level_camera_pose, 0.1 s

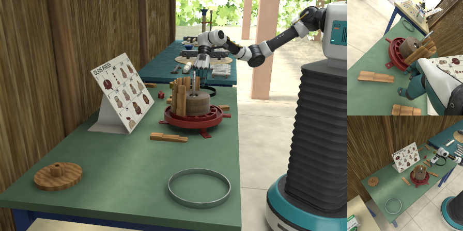R 150 421 1545, 0 100 0, -26 0 -97, 26, tips 15 19 124, 15 75 126, 6 44 74, -10 40 66, -22 39 59. Base. Camera 560, 0 36 93, 100 0 0
R538605636500600500474500403026t500500500i500500500m500500500r500500500l500500500 B500500500

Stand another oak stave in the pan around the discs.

R540611632500600500496500400025r500499499
